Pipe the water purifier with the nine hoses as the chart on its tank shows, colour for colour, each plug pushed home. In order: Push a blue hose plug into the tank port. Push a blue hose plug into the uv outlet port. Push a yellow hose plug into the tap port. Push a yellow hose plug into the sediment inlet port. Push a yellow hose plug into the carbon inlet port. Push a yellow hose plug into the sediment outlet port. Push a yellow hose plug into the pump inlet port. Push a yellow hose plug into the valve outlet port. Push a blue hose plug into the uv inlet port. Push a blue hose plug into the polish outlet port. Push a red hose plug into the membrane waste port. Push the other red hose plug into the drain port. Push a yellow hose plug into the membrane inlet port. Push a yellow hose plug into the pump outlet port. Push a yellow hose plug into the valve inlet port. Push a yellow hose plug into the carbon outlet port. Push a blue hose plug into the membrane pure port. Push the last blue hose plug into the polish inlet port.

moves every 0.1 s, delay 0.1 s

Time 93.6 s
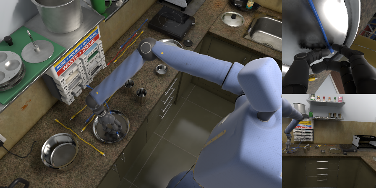C557 R455874418538589475591458492000t500490667i515515677m485475619e509730467

Rt500505496i500479491
Rt500508494i500479490
Rt500511493i500479490
Rt500513492i500479489
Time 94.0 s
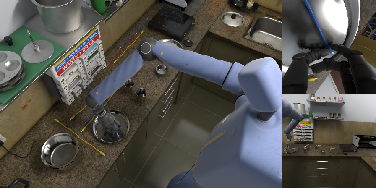C557 R455874418539589475591458492000t500489666i515513676m485475619e509730466

Rt500516491
Rt500518490
Rt500520489i500479490
R501500499t500520488i500480491
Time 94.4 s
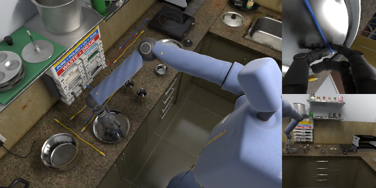C557 R455874418538589475591458492000t500492667i515515676m485475619e509730466

R501496500t500519489i500480492
R500490502501502501500
R497480507502506502500
R496474511502511502500
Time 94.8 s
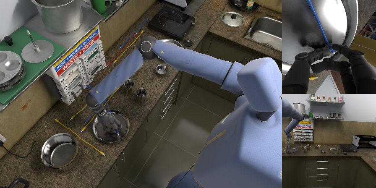C557 R454871420536590475591460488000t500494667i515518677m485475619e511728470

R494469516503517503500
R493467519504522504500
R492467521503525504500
R493469519502526504500
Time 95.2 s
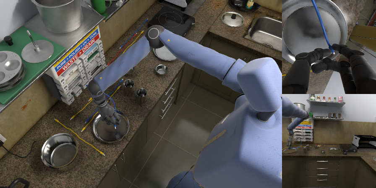C557 R451858428523593470585466460000t500494667i515518678m485475619e522722487

R492471520501526504500
R492472520500527504500e535498536
R493473520499527503500
R493474519497527503500
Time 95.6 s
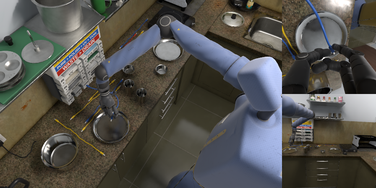C557 R447846437505594465565470430000t500494667i515518678m485475619e537721503

R493476519496527502500
R494476519495526502500
R493476518494526502500
R493477518493526502500
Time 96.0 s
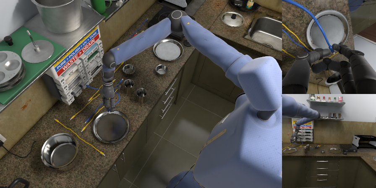C557 R444836446488591460535466412000t500494667i515518678m485475619e553724515

R493477518491526501500
R493477519490525501500e534513520
R493477519489525501500e533513519
R493478518488524501500
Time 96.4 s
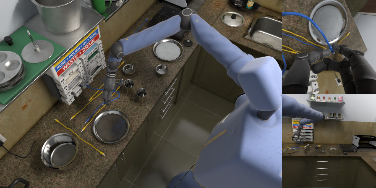C557 R440826454471585456501454411000t500494667i515518678m485475619e567729524

R493478518487523501500
R492477519486523500500
R491478520485523500500
R490478520484522500500
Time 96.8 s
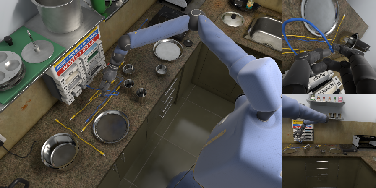C557 R436817463456576452473438426000t500494667i515518678m485475619e580736529

R490479520483521500500e524519507
R489478520482520500500e523516506
R488478521481520499500e521519504
R487479521481519499500e518524502
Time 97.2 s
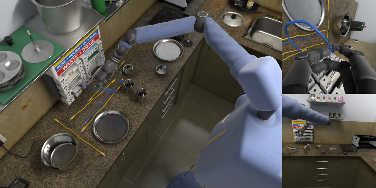C557 R431808472442564449454423456000t500494667i515518678m485475619e590743532

R485478522480518499500e514521501
R483480522480516499500
R482481522482513500500
R482484520485511500500
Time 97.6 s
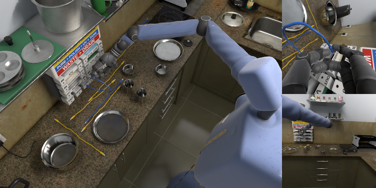C557 R424799482431550448446416490000t500494667i515518678m485475619e594750532

R482488517488508500500
R483492513492506500500
R487494508496503500500
R492497504
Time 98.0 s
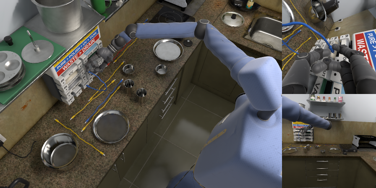C557 R417796489427544448445417506000t500494667i515518678m485475619e591754530

R496497502500501501500
R499498500
hold
hold
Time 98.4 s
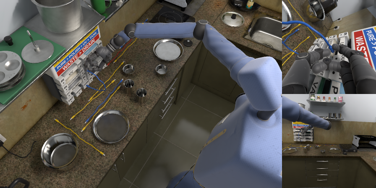C557 R416796490426543448446416506000t500494667i515518678m485475619e591754530

hold
hold
hold
R500498497
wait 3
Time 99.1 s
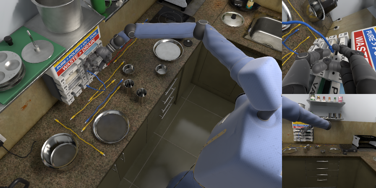C557 R416796490426543448446416506000t500494667i515518678m485475619e590754530

R500499500
R499499502
R496498505500500501500
R494498508501500502500
R494498508e495497498
